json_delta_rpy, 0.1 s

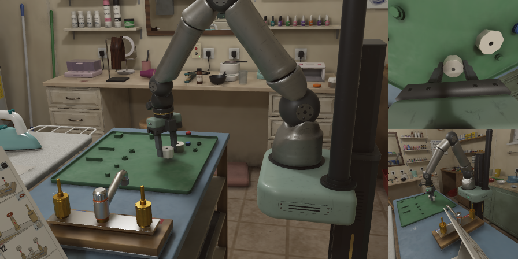R 458 -31 39, -5 4 -100, -58 -82 0, 47. Base. Camera 48 1176 538, 24 -92 -32, -97 -24 -3

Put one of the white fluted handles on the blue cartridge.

{"arm": {"position": {"x": 3.7, "y": 14.2, "z": 7.4}, "rotation": {"roll": 0.0, "pitch": 0.0, "yaw": 0.2}, "grip": 0.34}}
